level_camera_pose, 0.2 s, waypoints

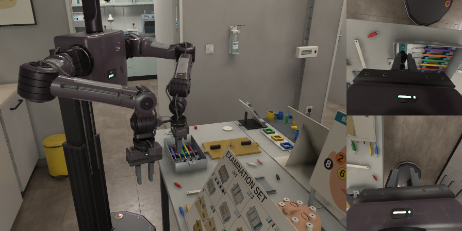R -111 552 796, -4 100 -1, -89 -4 -45, 30. L 7 607 1087, -1 100 0, -21 -1 98, 17. Base. Camera 709, -1 38 93, 100 3 0
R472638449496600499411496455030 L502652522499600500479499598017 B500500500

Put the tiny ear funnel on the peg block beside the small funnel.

L501652521499600500479500598000
